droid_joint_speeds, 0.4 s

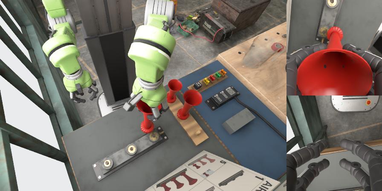R joints 0 -46 38 125 108 161 19, 260 -197 121, 0 0 -100, 0 100 0, 17, tips 18 -17 146, 18 17 146, -18 16 146, -18 -16 146. L joints -29 -13 85 48 106 161 161, 455 -2 235, 4 2 -100, -91 -42 -4, 23, tips 19 20 145, 18 -19 145, -18 -20 145, -18 22 146. Torso joints 830. Base. Camera 658 -114 715, -46 20 -86, 36 93 3

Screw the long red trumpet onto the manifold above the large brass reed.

[0.00, 0.00, 0.00, 0.00, 0.00, 0.00, 0.00, 0.86, 0.000, 0.000, 0.000, 0.000, 0.000, 0.000, 0.000, 0.000, 0.000, 0.000, 0.000, 0.000, 0.03, 0.14, -0.31, 0.19, 0.07, -0.20, 0.09, 0.93, 0.000, 0.000, 0.000, 0.000, 0.000, 0.000, 0.000, 0.000, 0.000, 0.000, 0.000, 0.000, 0.000, 0.000, 0.000, 0.000]
